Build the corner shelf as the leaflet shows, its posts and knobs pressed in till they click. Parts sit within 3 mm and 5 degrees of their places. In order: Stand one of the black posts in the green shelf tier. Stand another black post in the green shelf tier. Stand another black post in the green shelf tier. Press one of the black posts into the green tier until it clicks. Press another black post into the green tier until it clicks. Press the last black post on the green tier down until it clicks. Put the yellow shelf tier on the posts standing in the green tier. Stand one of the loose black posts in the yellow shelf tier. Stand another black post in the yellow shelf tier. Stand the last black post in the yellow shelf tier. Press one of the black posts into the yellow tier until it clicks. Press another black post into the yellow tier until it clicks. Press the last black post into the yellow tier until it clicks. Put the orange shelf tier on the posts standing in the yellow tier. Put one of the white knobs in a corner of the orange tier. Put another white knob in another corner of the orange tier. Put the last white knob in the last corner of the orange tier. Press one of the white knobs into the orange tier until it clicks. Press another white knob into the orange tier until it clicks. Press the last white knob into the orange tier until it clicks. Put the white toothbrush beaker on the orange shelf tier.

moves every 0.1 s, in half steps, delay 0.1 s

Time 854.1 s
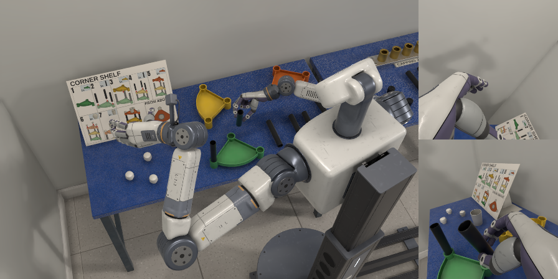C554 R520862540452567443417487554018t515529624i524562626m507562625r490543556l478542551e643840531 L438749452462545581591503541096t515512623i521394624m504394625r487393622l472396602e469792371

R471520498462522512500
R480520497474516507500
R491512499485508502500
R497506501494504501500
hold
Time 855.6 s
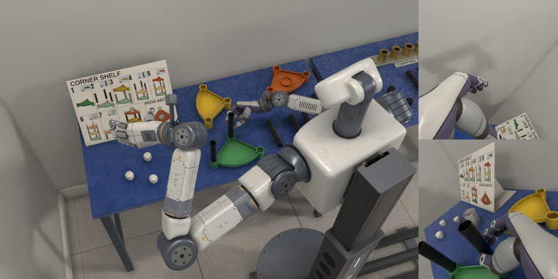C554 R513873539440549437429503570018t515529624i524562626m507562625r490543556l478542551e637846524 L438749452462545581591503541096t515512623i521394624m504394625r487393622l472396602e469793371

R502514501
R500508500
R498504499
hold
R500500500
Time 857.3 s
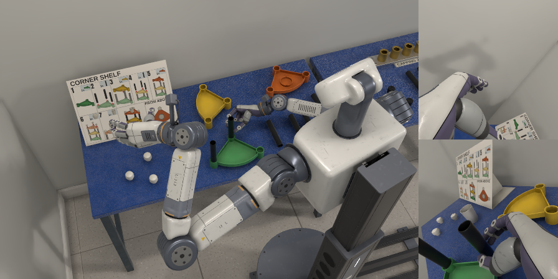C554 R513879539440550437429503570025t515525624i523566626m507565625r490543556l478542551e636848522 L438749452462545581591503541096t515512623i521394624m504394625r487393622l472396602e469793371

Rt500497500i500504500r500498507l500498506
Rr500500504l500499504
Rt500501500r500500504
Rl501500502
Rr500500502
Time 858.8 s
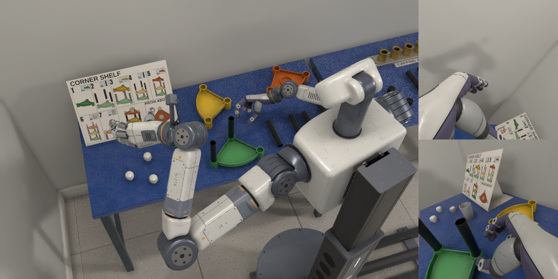C554 R527872546453568444419491557038t515521624i523573626m507573626r490540566l478539560e646841530 L438749452462545581591503541096t515512623i521394624m504394625r487393622l472396602e469793371

R556496493552468488500
R554500489552468488500
R555506487552468488500
R553510483552468488500
R553516483553468486500
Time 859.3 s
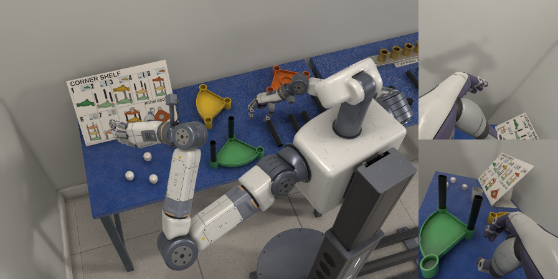C554 R543872546474593473405480524038t515521624i523573626m507573626r490540566l478539560e658833535 L438749452462545581591503541096t515512623i521394624m504394625r487393622l472396602e469793371

R549522481551468487500
R548526480551468487500
R542530481550470488500
R536534484547472489500
R527540486541476490500
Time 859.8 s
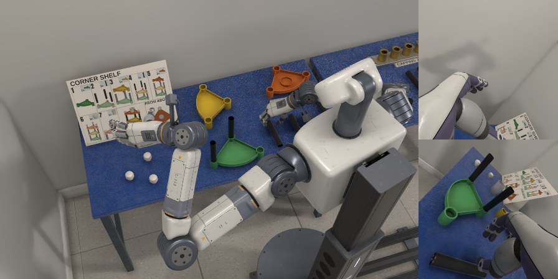C554 R556878543487598514401489488038t515521624i523573626m507573626r490540566l478539560e668829534 L438749452462545581591503541096t515512623i521394624m504394625r487393622l472396602e469793371

R521542489533480492500
R514536492522486495500
R507526497
R503512499503498499500
R500504500
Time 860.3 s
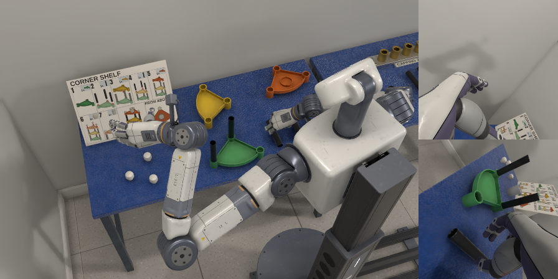C554 R561887541489592537404500471038t515521624i523573626m507573626r490540566l478539560e670831531 L438749452462545581591503541096t515512623i521394624m504394625r487393622l472396602e469793371

R500500500
hold
R500502500
R499512506
R496526510
R495540516
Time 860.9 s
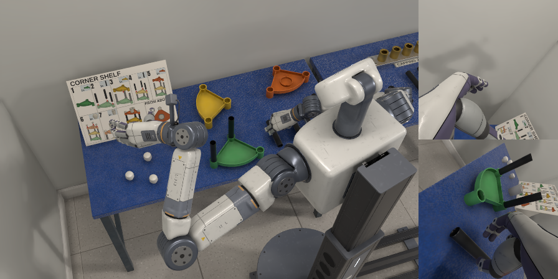C554 R561889542489592537404500471038t515521624i523573626m507573626r490540566l478539560e670831531 L438749452462545581591503541096t515512623i521394624m504394625r487393622l472396602e469793371

R496548518t500505500i500494500m500494500
R497538517
R496524510t500505500i500494500m500494500
Rt500504500i500494500m500494500
Rt500504500i500494500m500494500
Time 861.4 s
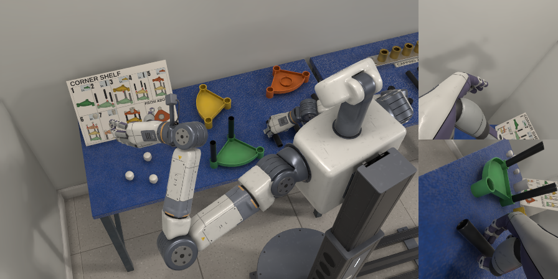C554 R560898545489592537404500471026t515526624i523567626m507567626r490540566l478539560e667833530 L438749452462545581591503541096t515512623i521394624m504394625r487393622l472396602e469792371

Rt500504500i500494499m500494499
Rt500504499i500497499m499497499
Rt501513496i499495498m499495497r500500498l500500498
R500498500t502521493i499492497m499492496r500500497l501500497
R500490500t502522493i499490497m500490496r500500497
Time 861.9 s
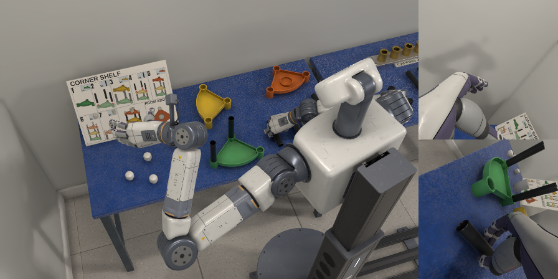C554 R560898545489592537404500471020t515528624i523563625m506563625r490540565l478539559e667833530 L438749452462545581591503541096t515512623i521394624m504394625r487393622l472396602e469793371

R500478500500502500500i498488497r500500497l501501497
R500464500494504501500r500500497
R498452499489506503500i498489496r500500497l500500498
R494442499478512505500r500500497l500500498
R490438494466518509500
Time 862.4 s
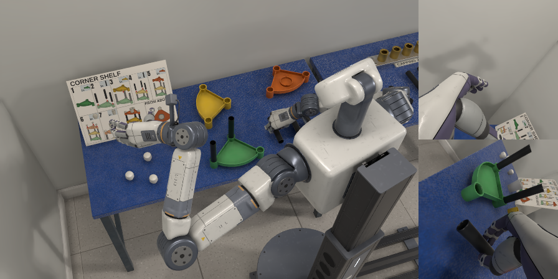C554 R560890545489594533403497475019t515528624i523562626m507563625r490540560l479540555e668831532 L438749452462545581591503541096t515512623i521394624m504394625r487393622l472396602e469793371

R487438490456524510500r500501498l500501498
R487442487450528512500e505484510
R485446486447530514500
R484452483445530513500r499501498l500501498
R486456482448528512500
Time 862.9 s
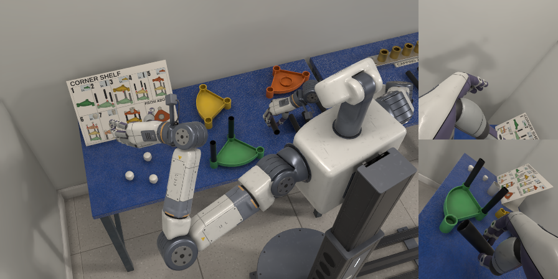C554 R556875540481598495402482503019t515528624i523562625m507563625r490541558l479541552e670827534 L438749452462545581591503541096t515512623i521394624m504394625r487393622l472396602e469792371

R485460479449528513500
R483466475449528513500r500502499
R480470471447528514500
R478476467447530514500
R477484465447530514500
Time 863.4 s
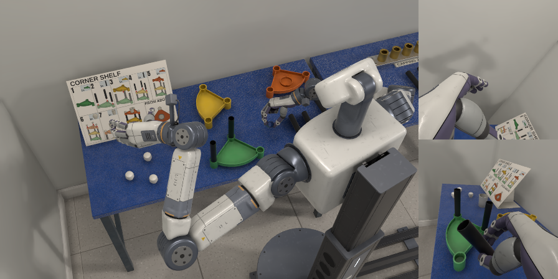C554 R551865533464583457409480537019t515528624i523562625m507563625r490543555l478542551e671829531 L438749452462545581591503541096t515512623i521394624m504394625r487393622l472396602e469793371

R478494460445530513500
R479504461448530512500
R480512464452526513500
R485516472460522511500
R490516482472514506500
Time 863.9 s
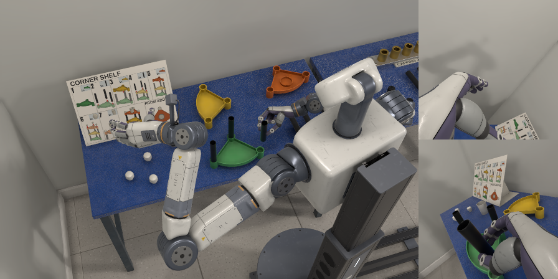C554 R544864522442552437424495565019t515528624i523562625m507563625r490543555l478542551e672838521 L438749452462545581591503541096t515512623i521394624m504394625r487393622l472396602e469793371

R495512490486508503500
R496506495494504501500
hold
R500500500
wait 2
R500506500
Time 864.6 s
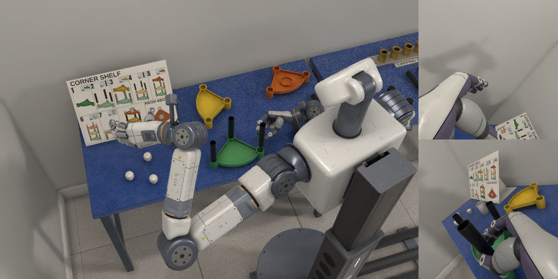C554 R543865520437544436428500570019t515528624i523562625m507563625r490543555l478542551e671842517 L438749452462545581591503541096t515512623i521394624m504394625r487393622l472396602e469792371

R499516502497500501500
R499526502
R499532502
R500532500
R500526500
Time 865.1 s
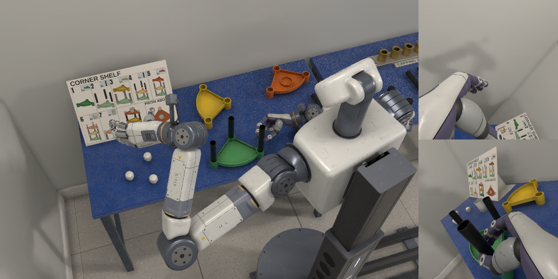C554 R543871520437543435428501570019t515528624i523562625m507563625r490543555l478542551e671842516 L438749452462545581591503541096t515512623i521394624m504394625r487393622l472396602e469792371

R500522500
R500518500
R500514500
R500508500
R500504500
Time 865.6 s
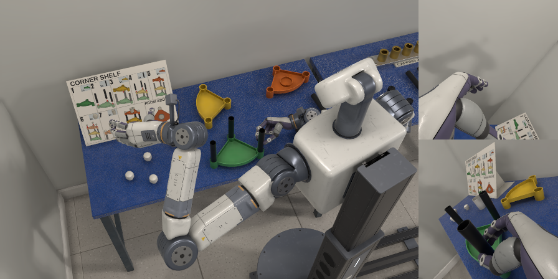C554 R543876520437543435428501570019t515528624i523562625m507563625r490543555l478542551e670844515 L438749452462545581591503541096t515512623i521394624m504394625r487393622l472396602e469792371

hold
hold
R500506500
R500512500
R500514500
R500512500t503516496i499492498m499492497
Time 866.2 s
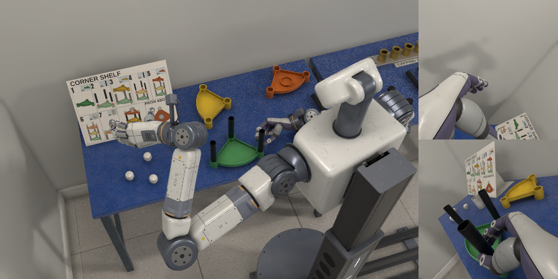C554 R543877520437544435428501570019t515528624i523562625m507563625r490543555l478542551e669844514 L438749452462545581591503541096t515512623i521394624m504394625r487393622l472396602e469793371

Rt501505499i500497499m500497499
R500504500t500499500i500501500m500501500
Rt500497500i500503500m500503500
Rt500496500i500505500m500505500
Rt500492500i500510500m500510500r500498504l500498504
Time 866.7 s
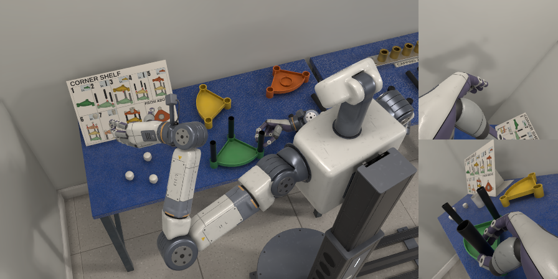C554 R543879520437543435428501570024t515526624i524564626m507564626r490543555l478542551e669845514 L438749452462545581591503541096t515512623i521394624m504394625r487393622l472396602e469793371

Rt500495500i500508500m500508500r500499503l500499503
Rr500498506l501498506
Ri500501500l500500503
Rl500500503
Rr500500502l500500502
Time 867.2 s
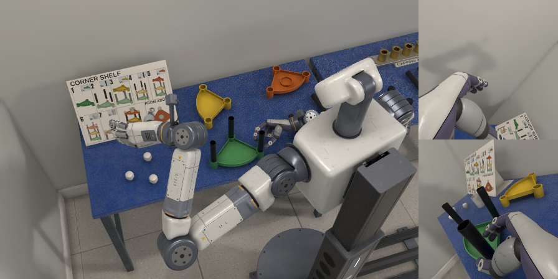C554 R543879520437543435428501570039t515520624i524573626m507574626r490541562l478540556e669845514 L438749452462545581591503541096t515512623i521394624m504394625r487393622l472396602e469793371

Rr500500502
R500498500r500500502
R502490501r500500502l501500501
R503476502r500500502
R504456505
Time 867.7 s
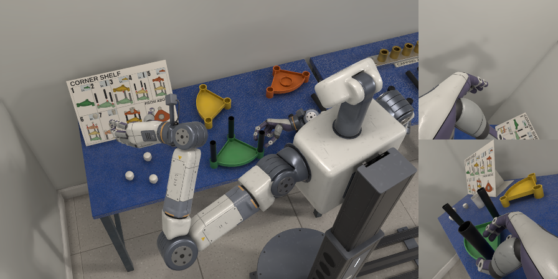C554 R543878520437544435428501570039t515520624i524573626m507574626r490540565l479540559e669844514 L438749452462545581591503541096t515512623i521394624m504394625r487393622l472396602e469793371

R504438505l500499501
R506430506
R505428503503498499500t500506500i500494500m499493500
R504438498513494494500t500512500i500488500m499487500
R500448493524490489500t500511500i500487500m500487500
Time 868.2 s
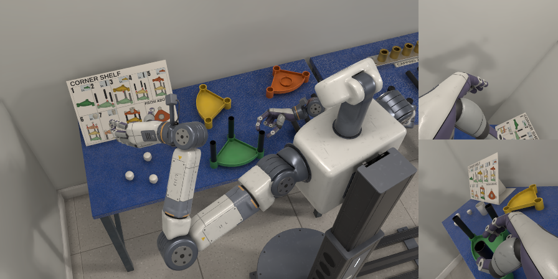C554 R544861521438545436428500569032t515523624i524570626m506570626r490540566l479539560e673840518 L438749452462545581591503541096t515512623i521394624m504394625r487393622l472396602e469793371

R497464486538484481500t500509500i500494500m500494499
R496476483547480477500t500503500i500496499m500497499
R495480485553480476500t500503500i500498500m500498500
R494482487553480476500t500503499i499496499m500496499l500500499
R493484489553480476500t500501500i499500500m500499500
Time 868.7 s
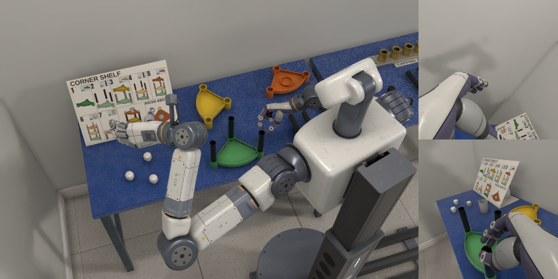C554 R544855519458577452417490555011t515534624i524559625m506559625r490540566l479539560e668837525 L438749452462545581591503541096t515512623i521394624m504394625r487393622l472396602e469793371

R493484493554478474500t500501500i500501500l501500500
R492486495552480473500i501501500
R490490496551480475500
R492492495547482477500
R493494496543482480500
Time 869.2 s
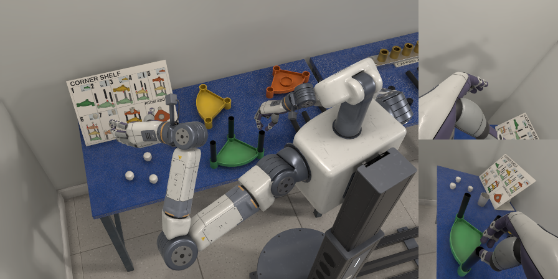C554 R543852519484598489407488534009t515535624i524559625m506558625r490540566l479539560e652835535 L438749452462545581591503541096t515512623i521394624m504394625r487393622l472396602e469792371

R495496497531488484500
R496496500520492491500
hold
R500500500
hold
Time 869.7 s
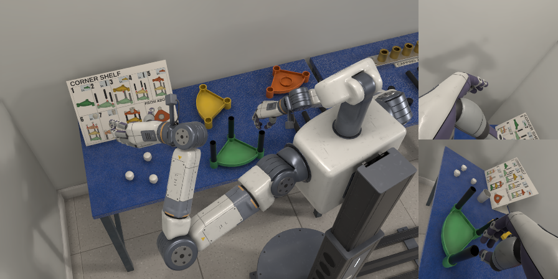C554 R543851519493599508403492524009t515535624i524559625m506558625r490540566l479539560e643833539 L438749452462545581591503541096t515512623i521394624m504394625r487393622l472396602e469792371

hold
R499510497
R499522497e507502497
R501534498
R502540501
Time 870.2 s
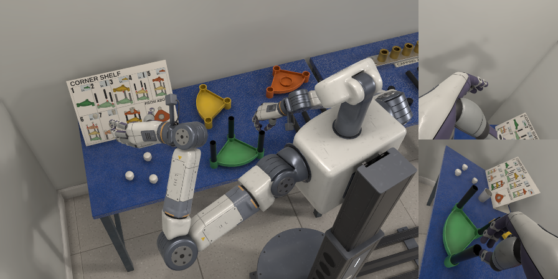C554 R543854519493599508403492524009t515535624i524559625m506558625r490540566l479539560e643833538 L438749452462545581591503541096t515512623i521394624m504394625r487393622l472396602e469793371

R502540501
R502534504
R505532503i500501501
R507536504
R508538505
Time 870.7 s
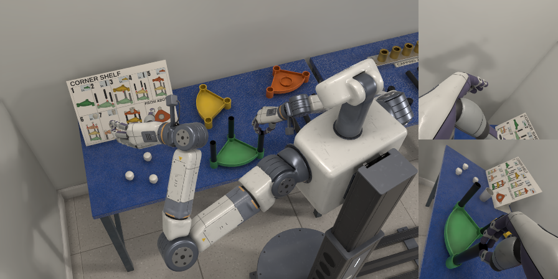C554 R542859519491599509403489524008t515535624i524558624m506558625r490540566l479539560e646835536 L439749451462544581591503541096t515512623i521394624m504394625r487393622l472396602e469793371

Ri500502502
Rt501500500m500501500
Ri500503502
R507534504t501496500i500508502m500504500
R503516502t501495501i501509502
R499494502t501495501i501509502
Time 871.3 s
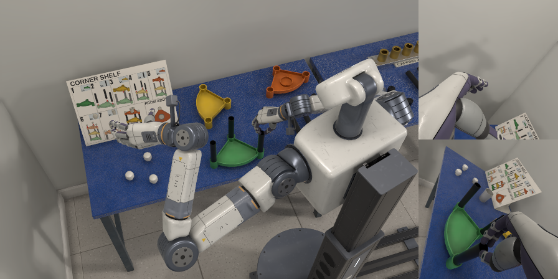C554 R543859518490599508404488524012t515533624i523558625m506561625r490540566l479539560e647835536 L439749451462544581591503541096t515512623i521394624m504394625r487393622l472396602e469793371

R494480501t500498500i501509502
R488470500t500503499i501501500m500499500
R470468491501500498500t500512497i499491498m500496499r500500499l500500499
R444472484t500504500i500493499m500497500r500499500l500501500
R416484480t501512496i499491497m500494498r500500499l500501499
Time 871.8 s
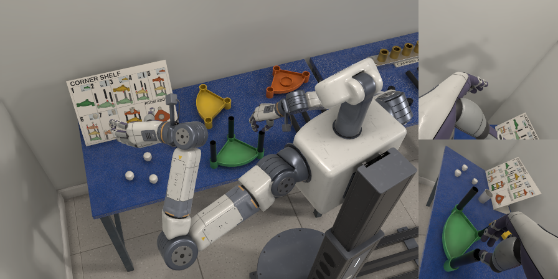C554 R539853518493599508403491524009t515537623i523560625m506560625r490540566l479539559e641834538 L439749452462544581591503541096t515512623i521394624m504394625r487393622l472396602e469792371

R395496479t500497501i500499500m500501501r500500501l500500501e390498491
R384500475t501510497i499494498m500495498r500500499l500500499
R380500473t499494502i500503501m500502501r500500501l500500501
R381498471
R387498474i501504501
